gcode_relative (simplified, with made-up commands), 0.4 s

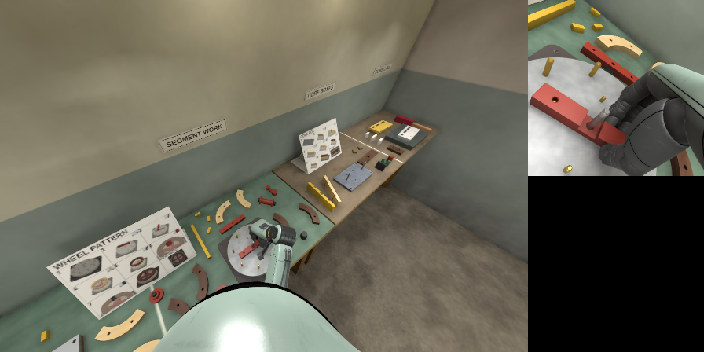R 486 -45 56, 0 2 -100, 87 48 1, 20, tips 19 36 149, 31 74 150, 7 75 149, -14 51 67. Base. Head -9 45. Camera 111 -12 876, 70 -11 -71, -15 -99 0

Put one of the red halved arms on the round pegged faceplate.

G91 G1 X-0.5 Y0.3 Z-5.8 A0.0 B0.0 C0.0 S4.7
M100 (thumb) 0.1 1.6 -1.6
M100 (index) 0.5 1.6 -0.1
M100 (middle) 0.2 1.2 0.4
